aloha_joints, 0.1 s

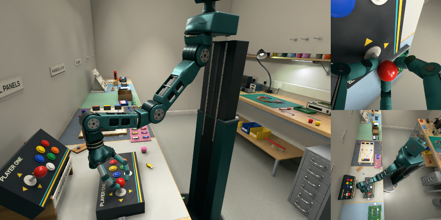R joints -8 39 61 7 -103 -111, 520 171 97, -37 63 -68, -34 59 74, 32, tips 0 -23 153, 22 13 153, -21 12 153. Torso joints 753. Base. Camera 639 679 553, -48 -81 -33, -87 50 4
[-0.131, 0.680, 1.068, 0.121, -1.796, -1.945, 0.22, 0.000, -0.023, 0.153, 0.022, 0.013, 0.153, -0.021, 0.012, 0.153, 0.753, 0.000, 0.000, 0.000]

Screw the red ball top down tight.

[-0.108, 0.509, 1.378, 0.142, -1.890, -1.529, 0.10, 0.000, -0.016, 0.150, 0.012, 0.007, 0.149, -0.012, 0.007, 0.148, 0.753, 0.000, 0.000, 0.000]
